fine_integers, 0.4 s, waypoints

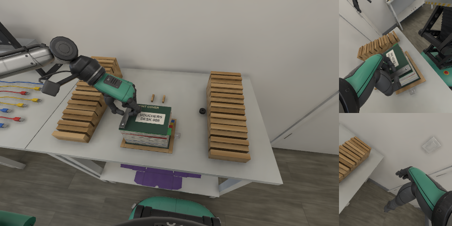R 404 -404 258, 1 1 -100, 100 0 1, 96, tips 15 -12 123, 21 106 124, 4 106 125, -13 107 122, -28 104 102. L 382 187 106, -8 -1 -100, -1 100 -1, 6, tips 18 -32 107, 18 -60 109, 7 -45 63, -11 -43 56, -22 -42 51. Base. Head 8 45. Camera 143 11 465, 59 10 -80, 14 -99 -2
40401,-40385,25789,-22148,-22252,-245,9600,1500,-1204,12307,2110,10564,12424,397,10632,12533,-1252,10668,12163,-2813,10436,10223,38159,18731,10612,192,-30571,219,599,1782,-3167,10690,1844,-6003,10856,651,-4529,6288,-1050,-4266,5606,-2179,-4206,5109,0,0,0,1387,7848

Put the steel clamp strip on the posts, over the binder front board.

40398,-40393,25789,-22149,-22252,-246,9600,1492,-1200,12307,2112,10562,12425,393,10631,12533,-1256,10666,12164,-2816,10434,10224,38122,18707,9731,193,-30573,225,0,1787,-3776,10345,1961,-5247,10485,653,-4518,6321,-1072,-4291,5570,-2096,-4115,5182,16,15,1,1398,7842
